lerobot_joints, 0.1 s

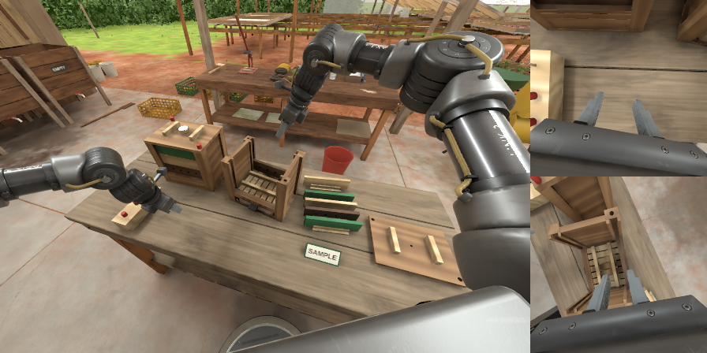R joints 111 23 -106 70 -66 22 -90, 685 -180 1134, 23 29 -93, 79 -62 1, 30. L joints 93 41 -110 104 -57 -16 -68, 577 259 928, 32 -12 -94, -59 -80 -11, 52. Torso joints 781. Base. Head -11 45. Camera 130 -14 1479, 69 -13 -71, -18 -98 0
{"right_j1.pos": 110.7, "right_j2.pos": 23.2, "right_j3.pos": -106.4, "right_j4.pos": 69.5, "right_j5.pos": -66.3, "right_j6.pos": 21.8, "right_j7.pos": -90.0, "right_grip.pos": 27, "left_j1.pos": 92.9, "left_j2.pos": 40.7, "left_j3.pos": -109.9, "left_j4.pos": 104.1, "left_j5.pos": -56.7, "left_j6.pos": -15.7, "left_j7.pos": -67.5, "left_grip.pos": 47, "t1.pos": 781.2, "forward.pos": 0.0, "left.pos": 0.0, "turn_left.pos": 0.0, "pan.pos": -10.6, "tilt.pos": 45.2}

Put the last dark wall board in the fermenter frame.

{"right_j1.pos": 111.1, "right_j2.pos": 33.0, "right_j3.pos": -104.2, "right_j4.pos": 83.5, "right_j5.pos": -67.2, "right_j6.pos": 17.8, "right_j7.pos": -86.8, "right_grip.pos": 27, "left_j1.pos": 92.8, "left_j2.pos": 40.8, "left_j3.pos": -109.9, "left_j4.pos": 104.0, "left_j5.pos": -56.6, "left_j6.pos": -15.7, "left_j7.pos": -67.7, "left_grip.pos": 47, "t1.pos": 781.1, "forward.pos": 0.0, "left.pos": 0.0, "turn_left.pos": 0.0, "pan.pos": -10.6, "tilt.pos": 45.2}
